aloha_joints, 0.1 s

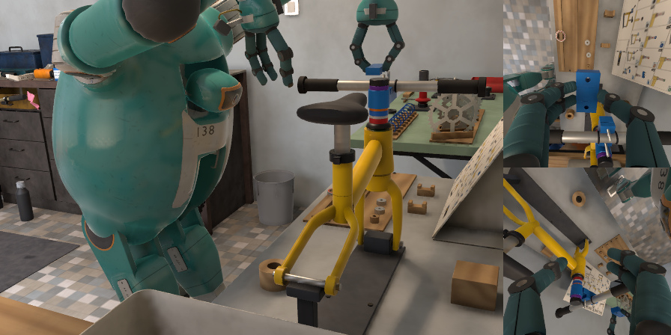R joints 102 54 -47 132 103 -95 -41, 319 -49 392, 16 22 -96, -81 59 0, 58, tips 0 -38 145, 12 37 147, -12 37 147. L joints 129 85 -101 113 -64 86 51, 413 269 373, 0 0 -100, 100 2 0, 26, tips 0 22 145, 12 -21 146, -12 -21 146. Torso joints 463. Base. Camera 743 -920 522, -47 83 -30, 88 47 -6
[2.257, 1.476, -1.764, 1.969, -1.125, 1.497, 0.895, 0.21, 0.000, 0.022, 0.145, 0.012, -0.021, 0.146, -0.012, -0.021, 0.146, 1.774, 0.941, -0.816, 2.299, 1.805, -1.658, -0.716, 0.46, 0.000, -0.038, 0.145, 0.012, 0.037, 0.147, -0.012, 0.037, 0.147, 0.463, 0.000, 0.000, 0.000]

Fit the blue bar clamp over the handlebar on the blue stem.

[2.291, 1.339, -1.715, 1.869, -1.064, 1.538, 0.961, 0.09, 0.000, -0.003, 0.134, 0.012, -0.001, 0.139, -0.012, -0.001, 0.139, 1.772, 0.942, -0.815, 2.299, 1.804, -1.657, -0.718, 0.46, 0.000, -0.037, 0.145, 0.012, 0.037, 0.147, -0.012, 0.037, 0.147, 0.463, 0.000, 0.000, 0.000]
